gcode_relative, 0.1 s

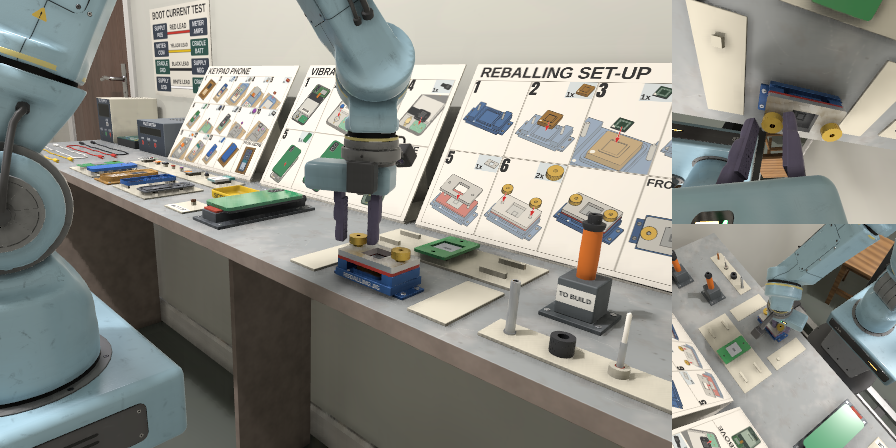R 416 -141 55, 1 1 -100, 44 -90 0, 29. Camera -29 -548 237, 66 70 -27, 73 -69 2

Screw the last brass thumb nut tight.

G91 G1 X2.3 Y1.7 Z0.0 A-0.2 B0.1 C11.9 S29.3
